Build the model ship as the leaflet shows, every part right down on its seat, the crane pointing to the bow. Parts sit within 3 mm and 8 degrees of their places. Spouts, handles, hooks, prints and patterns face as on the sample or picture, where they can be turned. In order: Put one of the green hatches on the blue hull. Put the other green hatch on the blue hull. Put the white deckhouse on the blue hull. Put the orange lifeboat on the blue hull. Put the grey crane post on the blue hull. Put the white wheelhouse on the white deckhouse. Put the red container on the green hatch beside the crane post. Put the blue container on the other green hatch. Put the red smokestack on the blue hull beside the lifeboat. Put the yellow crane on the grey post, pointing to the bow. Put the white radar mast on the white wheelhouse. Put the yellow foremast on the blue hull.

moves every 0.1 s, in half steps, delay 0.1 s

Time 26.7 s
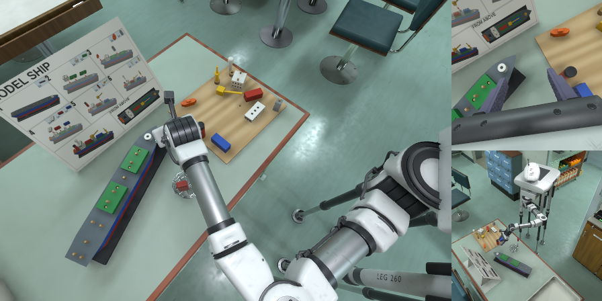C565 R466652343472577557589499545070e522614229

R576500592508534502500
R576500592508534502500
R576498592508536502500
R576498590508536500500
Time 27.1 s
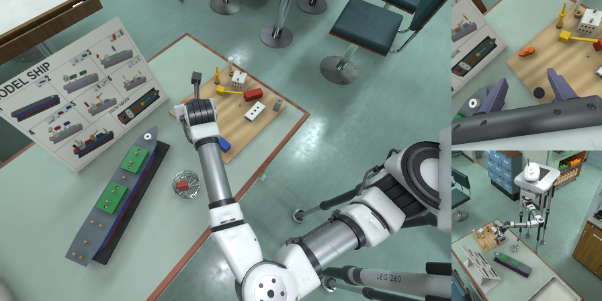C565 R483651362486573567598499521070e517618239

R576498590510536500500
R576502590510534500500
R576508590508534500500
R574516588508532498500
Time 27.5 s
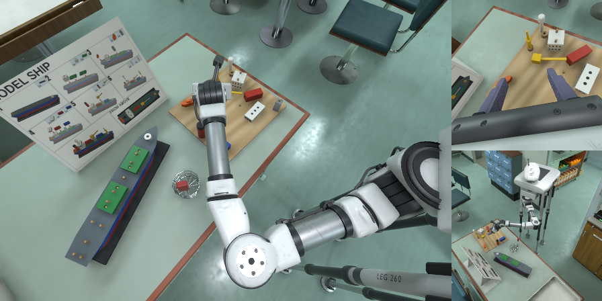C565 R499651381504569573600499495070e511623253

R570526588508530498500
R564540586506526498500
R558552580504522500500
R548562570504516500500
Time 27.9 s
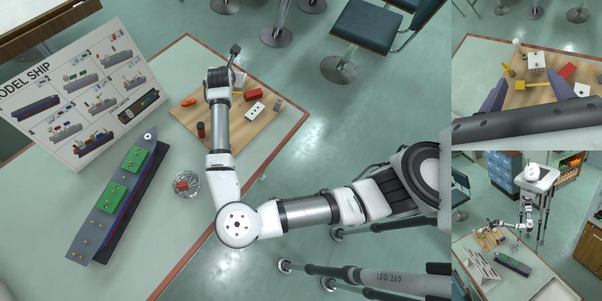C565 R513658399520565573597499474070e508630269

R536568558504510500500
R522556542502506500500
R512540524
R504520510
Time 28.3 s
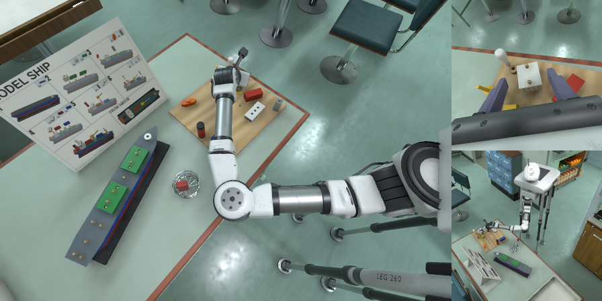C565 R519670411525564573595499467070e509637278

hold
hold
hold
R502516510
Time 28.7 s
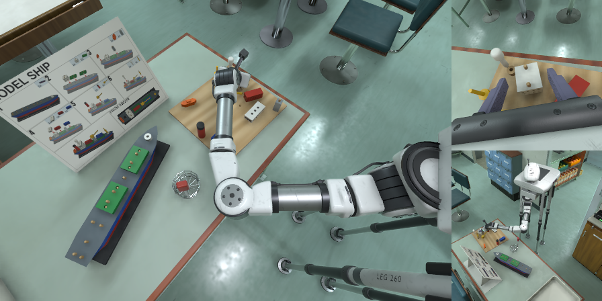C565 R520672411525564573595500468070e509638279

R506532522502500500500
R508542526
R506540520
R504528512
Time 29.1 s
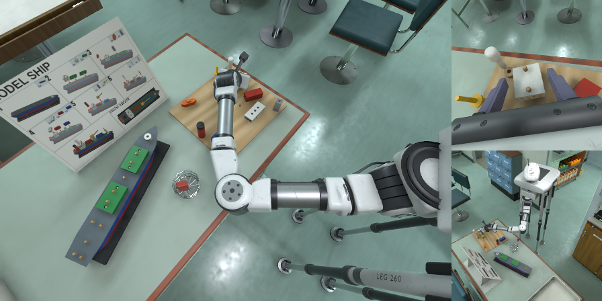C565 R521679416525563573595500467070e510642283

R502514506500498500468
R502506504
hold
hold
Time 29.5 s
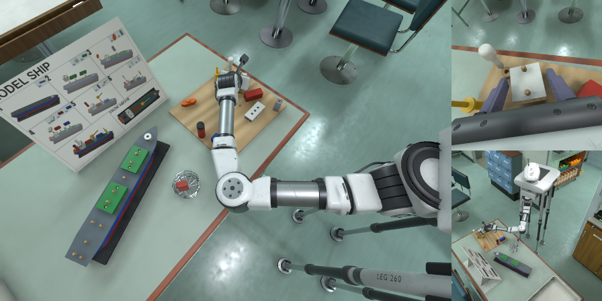C565 R521681417525563573595500468053e510642284

hold
hold
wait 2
R500484500
R498464498
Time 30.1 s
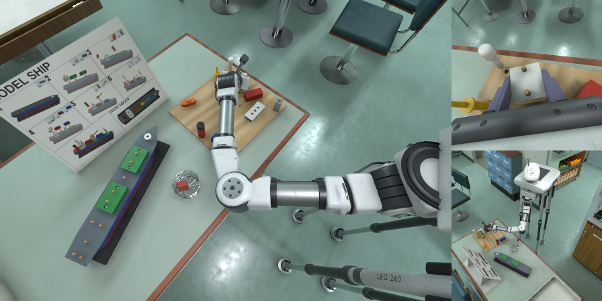C565 R521681417525563573595500468050e510642284

R490438488500496500500
R480420476500492500500e490460474
R464414458500486500500e492460456
R450424442500482500500e496464436
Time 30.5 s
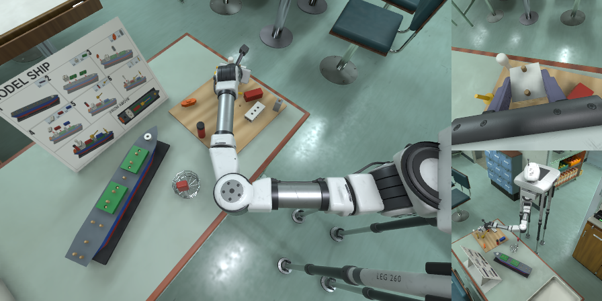C565 R517666412521563575596500474050e508634278

R440438428500478498500e500466422
R436454420500476498500
R430466416500474500500
R428476412500474500500
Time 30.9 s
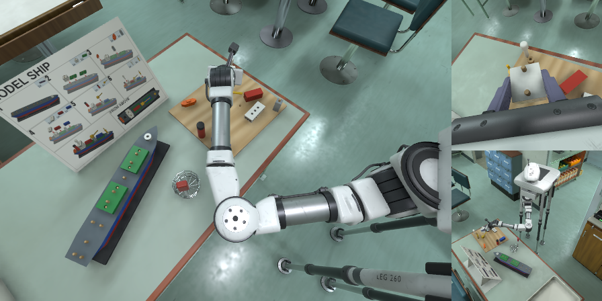C565 R504655396508563577600499491050e509628261

R428480410500472500500
R428482410500472500500
R430484412498472500500
R430484412498474500500
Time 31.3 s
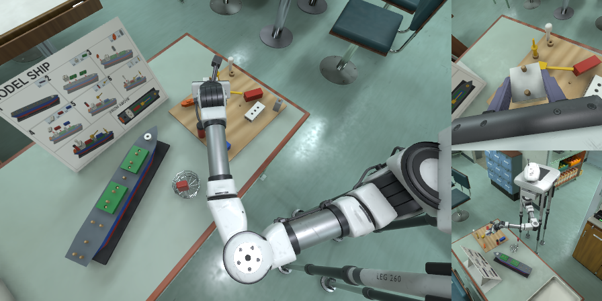C565 R489651377492564577599499511050e514625244

R428482410500474500500
R428482408500472500500
R428484408500472500500
R430484410500472500500
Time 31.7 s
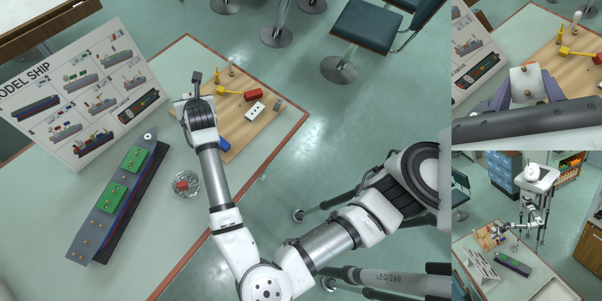C565 R474648357477564574595499530050e521623231

R428482410500472500500
R428482408500472500500
R428482408500472500500
R430484408498474500500
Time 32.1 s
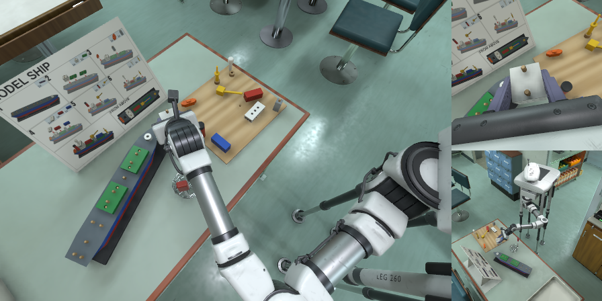C565 R459644338463564568587498549050e527621222

R430484408498474500500
R430482408500472500500
R430482408500472500500
R430482408500472500500
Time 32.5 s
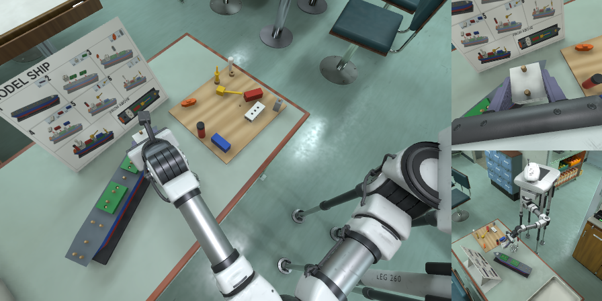C565 R444640319451564559576498565050e532618217

R430482408500472500500
R430482406500472500500
R432484406500472502500
R432486406500472502500
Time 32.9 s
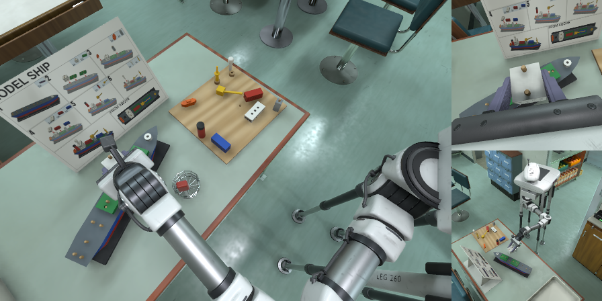C565 R429637299440564548561498579050e534615215

R430490406500472500500
R432498406500472500500
R434518410498472500500
R440538416498476502500
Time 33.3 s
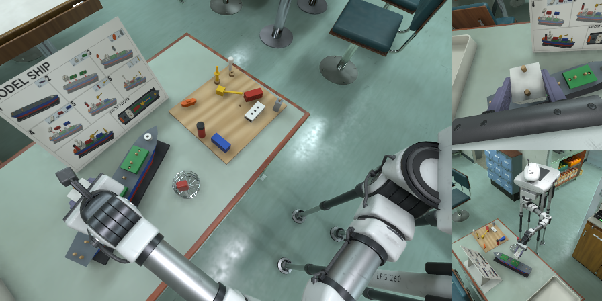C565 R415637279432564535544498590050e533614216

R460568444500484500500
R480594472500490500500
R494594492
R500578498
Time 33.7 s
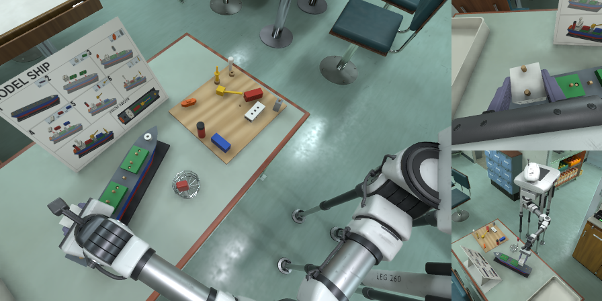C565 R409654271429564529536498593050e532622217

R502554500
R500532502
R500516500
hold
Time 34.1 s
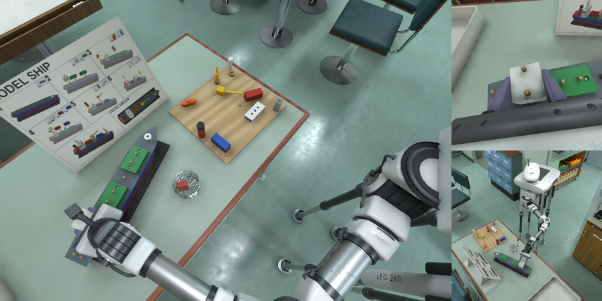C565 R409662271429564529536498593050e533627217

hold
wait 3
R500502500
R500508500
R498512500
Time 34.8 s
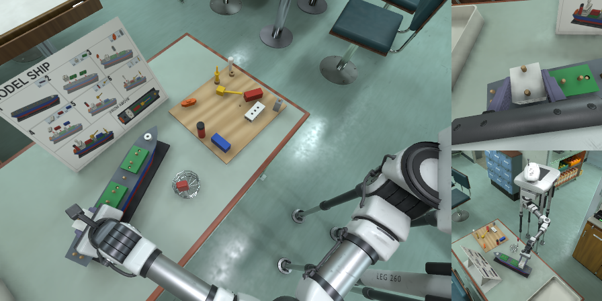C565 R409663271429564529536498593050e533627217

R498510500
R500510500
R502510500
R500510500
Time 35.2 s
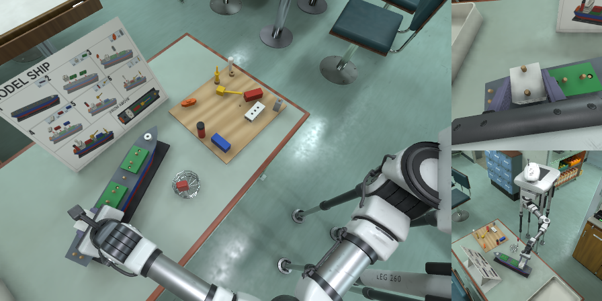C565 R409665271429564529536498593050e533628217

R500512500
R500518500
R500522500
R498524500
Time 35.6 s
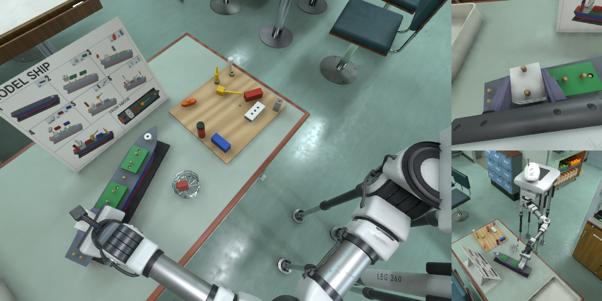C565 R409665271428563529536498593050e533629217

R498528500
R498530500
R496532502
R496532502
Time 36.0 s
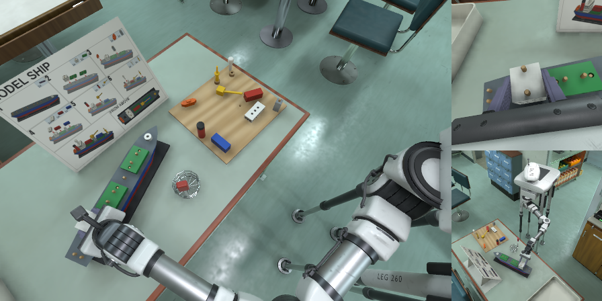C565 R409666271428563529536498593050e533629217

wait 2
R496532500
R496536502
R496540502
R496542502
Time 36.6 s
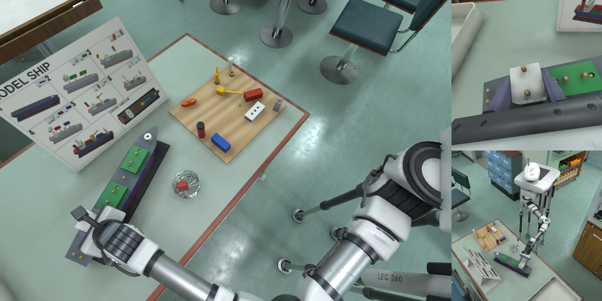C565 R409666271428563529536498593050e533630217

R494544502
R494544502
R494542502
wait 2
R498522500500500498515
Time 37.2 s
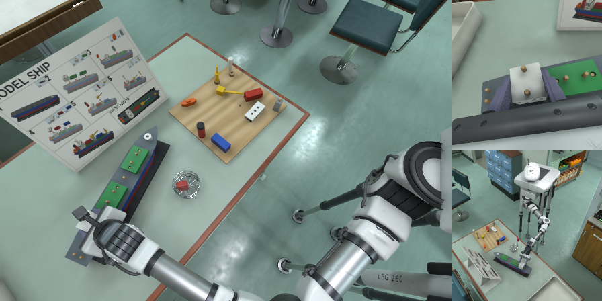C565 R409667271428563529536499593050e533630217

R500506500
R500502500
R500500500
hold
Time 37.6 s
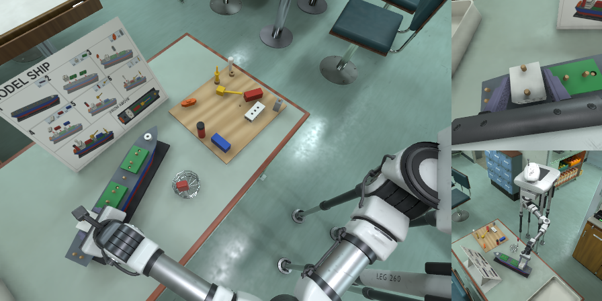C565 R409668271429564529536498593065e533630217

hold
hold
hold
R506486498
R514470494
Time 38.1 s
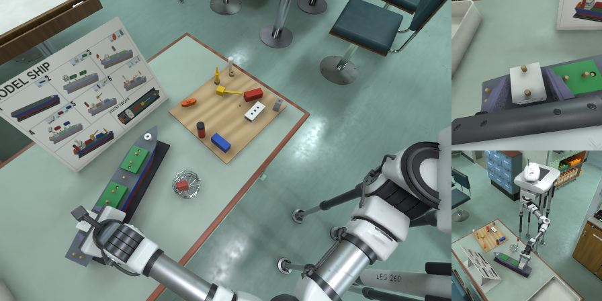C565 R409667271429564529536498593065e533629217

R526446490
R536426486
R544412488500498500500
R550408492
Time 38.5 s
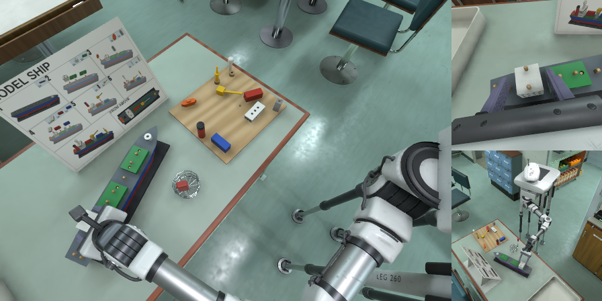C565 R415654269428564529536499593065e538622211

R554408498500498498500
R556410506500496498475
R560418524500492500500
R562430540500490500500
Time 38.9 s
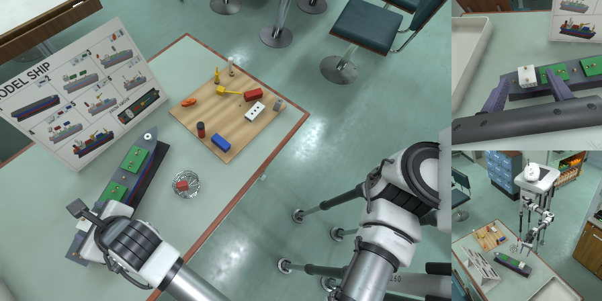C565 R427635269428564527534499594065e545611206

R560454562500488500500
R556480578500486500500
R546506590500484500500
R538524594500484500500
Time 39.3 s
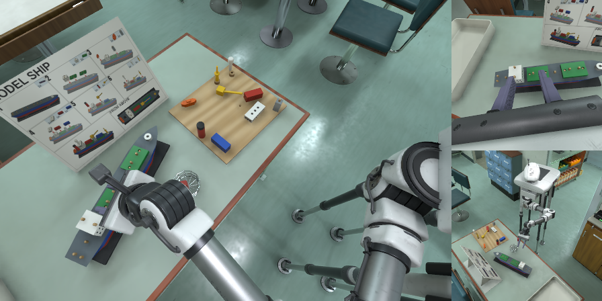C565 R440627283426564519525499597040e544602209

R532536596500484500500
R532540594500484500500e444486556
R532540594502484500500
R532538594500484500500
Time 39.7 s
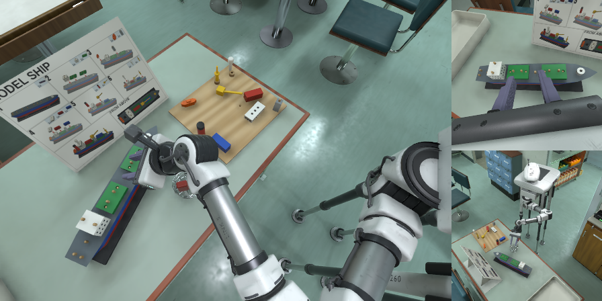C565 R447635303424564510513499599040e533600219

R530540596500484498500
R530540596500484500500
R532540594500484500500
R532538594500484500500
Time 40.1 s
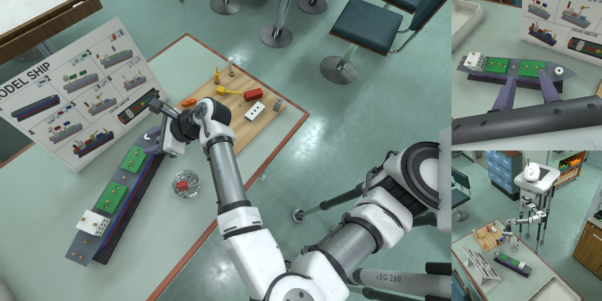C565 R453643323424565502501499600040e519602237

R532538594500484500500e453510606
R532540594500486500500e461510608
R532540594500486500500
R534540594500484500500
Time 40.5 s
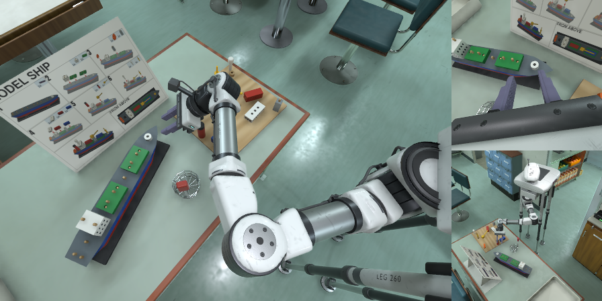C565 R460652342424565493490499599040e510605260

R534540594500484500500
R532540594500484500500
R532540592500484500500
R532540592500486500500e511506622
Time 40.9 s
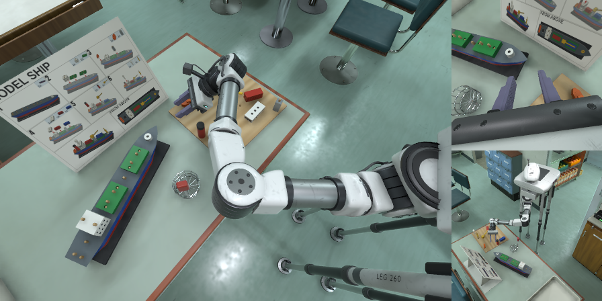C565 R466660362426565483478499597040e507611286

R530544592500486500500e519506618
R526546590500486500500e527520618
R520556580500486500500e528542600
R510558566500488500500e528548584
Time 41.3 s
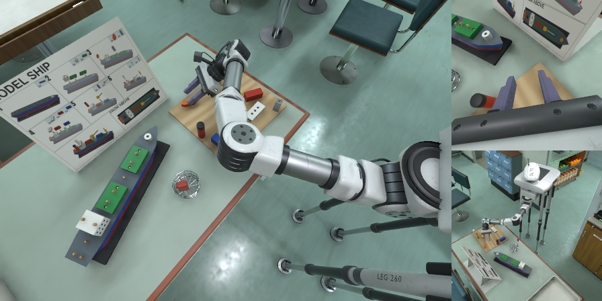C565 R472669379428565476468500595040e511613305

R500550540e520532552
R494538516500498500500
R494518502
R498506500
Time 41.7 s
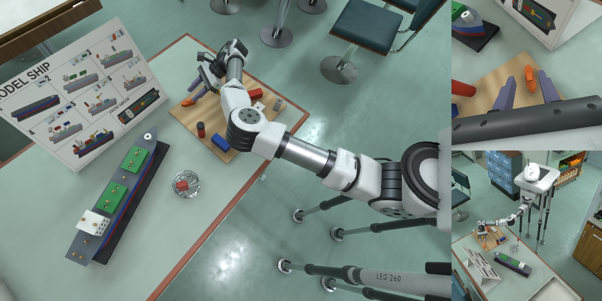C565 R472680389430566471462501593040e515621318

hold
hold
R490514498
R482530496
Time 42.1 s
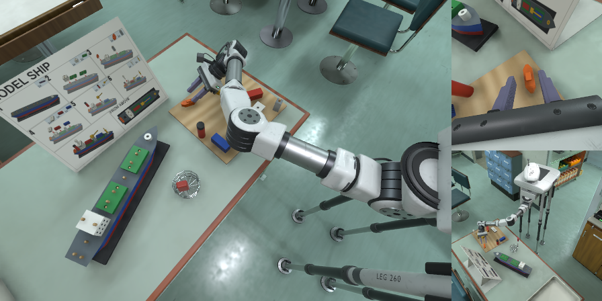C565 R472681389430566472463500593040e515621318

R480538494
R484536494502502500500
R488524494
R492514496500500500469
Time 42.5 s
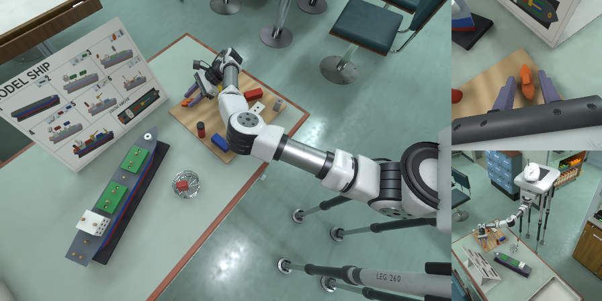C565 R468688387430566473463500593040e515625317

R496508498
hold
hold
R500500500
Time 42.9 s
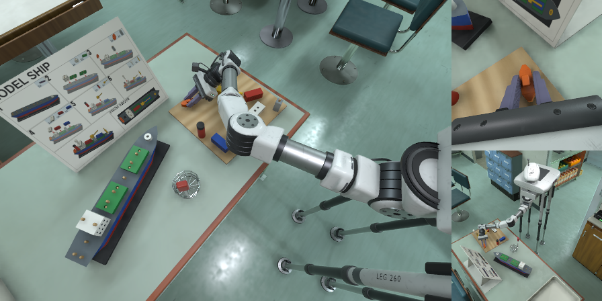C565 R467689387430566472463500593019e515625317

hold
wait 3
R500484500
R498466496
R492438488500502500500
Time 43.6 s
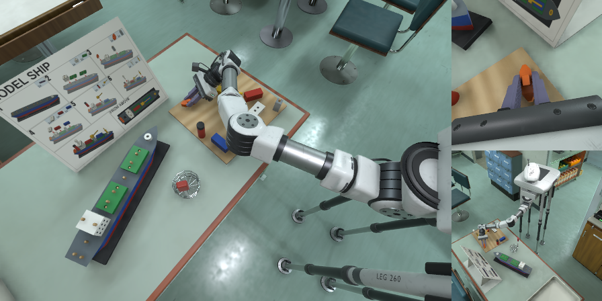C565 R467687387430566472463500593019e515624317

R486418476500504500500
R478414456500506500500
R470422436500508500500
R462434422500512500500
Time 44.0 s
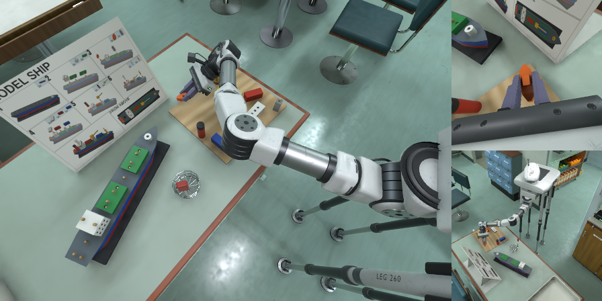C565 R464671380429566475467500594019e510613304

R456446414500514500500
R454458408500514500500
R454466406500514500500
R452472404500514500500
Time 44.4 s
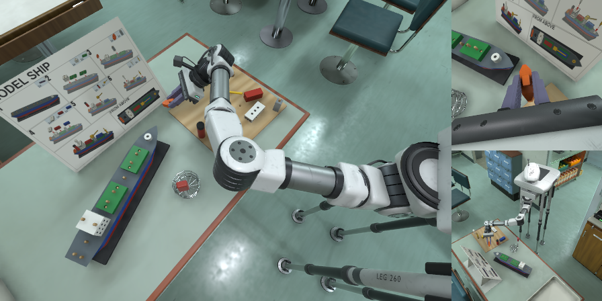C565 R455660362426565483477499597019e508605281

R452472404500514500500
R452474404500514500500
R452474404500514500500
R452474402500514500500
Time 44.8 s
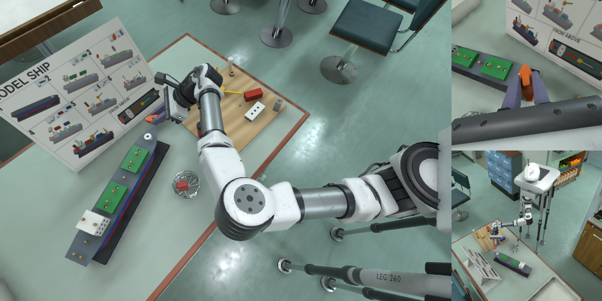C565 R445654342425565491487499599019e511601258

R452472402500516500500
R452472402500516500500
R454474404500514500500
R454474404500514500500
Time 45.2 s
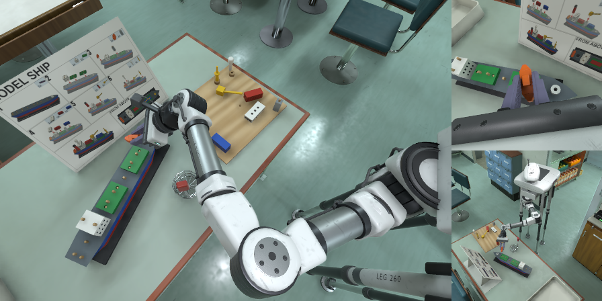C565 R435648321424565499498499600019e519599239

R454474404500516500500
R454474404500516500500e542494438
R454474404500514500500e540494446
R454472404500514500500e536498454
